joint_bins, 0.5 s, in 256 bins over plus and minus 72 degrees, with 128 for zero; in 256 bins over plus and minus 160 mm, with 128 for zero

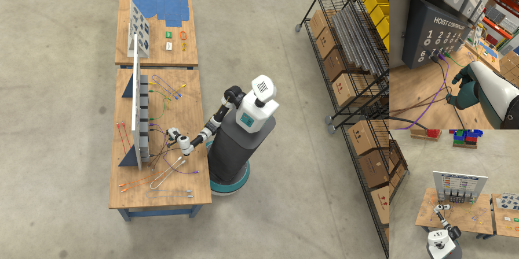R joints 21 0 89 -56 -111 93, 421 -377 120, 4 -28 -96, -35 -90 25, 15, tips 15 25 124, 15 68 126, 7 43 74, -10 40 66, -21 39 60. Torso joints 359. Base. Camera 1090 196 1968, -41 -23 -88, -67 73 12

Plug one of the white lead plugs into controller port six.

128 129 128 129 128 128 40 128 128 128 128 128 128 128 128 128 128 128 128 128 128 128 128 164 224 117
